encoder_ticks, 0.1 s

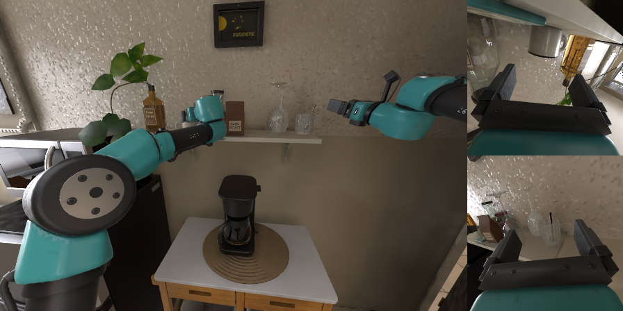R joints -4 12 62 65 26 101, 687 -316 1546, 89 39 22, 40 -91 0, 94. L joints -22 26 70 -94 60 -100, 747 258 1493, 79 58 -21, -59 81 1, 94. Camera 63 10 1546, 95 10 -31, 11 -99 0
2008,2182,2757,2787,2338,3196,94,1799,2349,2841,983,2733,915,94

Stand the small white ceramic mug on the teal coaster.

2008,2182,2757,2787,2339,3196,94,1805,2357,2823,985,2725,908,94
